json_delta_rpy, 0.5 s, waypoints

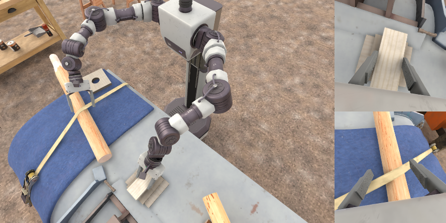R 738 -62 107, 38 59 -71, 91 -9 41, 98. L 719 440 51, 57 7 -82, 13 -99 0, 61. Camera 694 645 875, -30 -42 -85, -76 65 -6

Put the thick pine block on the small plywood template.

{"right": {"position": {"x": 0.7, "y": -0.2, "z": -1.0}, "rotation": {"roll": 0.0, "pitch": 0.1, "yaw": 0.0}}, "left": {"position": {"x": 1.5, "y": -0.2, "z": -0.9}, "rotation": {"roll": 0.0, "pitch": 0.1, "yaw": 0.0}, "grip": 0.47}}
